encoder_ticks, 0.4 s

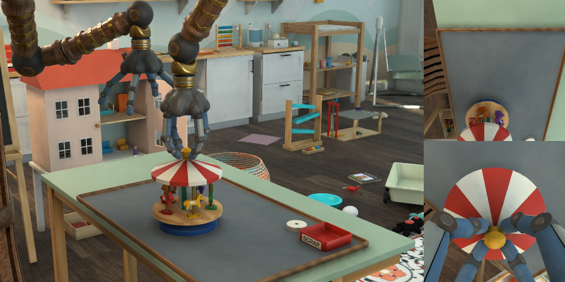R joints 5 103 -141 119 74 -40 -168, 460 -6 223, 0 0 -100, 22 -98 0, 33, tips 0 -26 177, 26 0 177, 0 26 178, -25 0 178. L joints 87 44 -102 136 48 -115 -81, 441 293 295, 0 0 -100, 58 82 0, 195, tips 0 137 159, 137 0 162, 0 -137 162, -137 0 162. Torso joints 524. Camera -140 -1477 679, 40 88 -26, 91 -42 -1
2111,3221,447,3402,2890,1595,142,33,0,-26,177,26,0,177,0,26,178,-25,0,178,3035,2543,889,3592,2589,745,1126,195,0,137,159,137,0,162,0,-137,162,-137,0,162,524

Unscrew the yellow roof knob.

2121,3215,457,3402,2891,1583,202,45,0,-32,178,33,0,179,1,33,179,-33,0,179,3034,2543,889,3592,2589,744,1127,195,0,137,159,137,0,162,0,-137,162,-137,0,162,524
